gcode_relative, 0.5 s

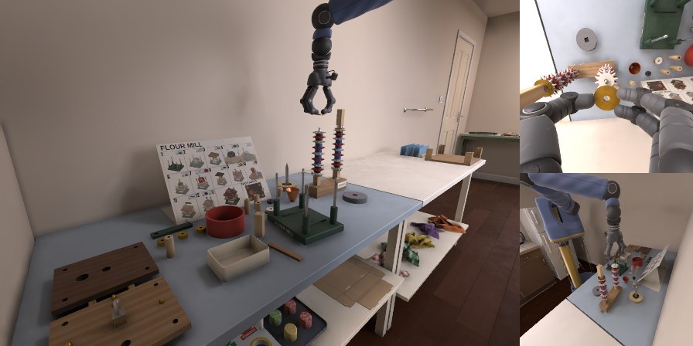R 155 -952 363, 0 1 -100, 96 29 0, 31, tips 0 -29 159, 15 25 160, -15 24 160. Base. Camera 608 9 376, -19 -95 -25, -98 20 -1

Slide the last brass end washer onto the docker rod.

G91 G1 X-1.5 Y6.4 Z-23.8 A-0.3 B3.7 C-0.1 S15.5
M100 (thumb) 0.0 1.3 -0.6
M100 (middle) 0.0 -1.0 0.1
